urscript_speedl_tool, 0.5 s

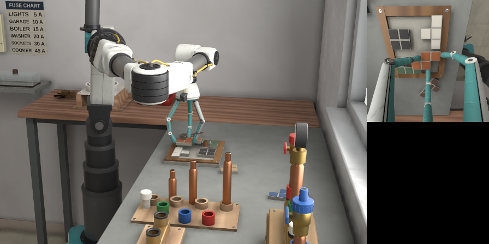R 16 600 1690, 0 100 -1, -77 0 64, 54, tips 0 -27 200, 39 23 200, -24 14 200. Base. Camera 645, 0 30 95, 100 0 0

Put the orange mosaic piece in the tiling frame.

speedl(in_tool([0.002, -0.001, 0.019, 0.00, -0.02, 0.00]), a=5)
rq_move(198)
set_thumb([0.000, 0.000, 0.000])
set_index([0.000, 0.000, 0.000])
set_middle([0.000, 0.000, 0.000])
set_base([0.000, 0.000, 0.000])
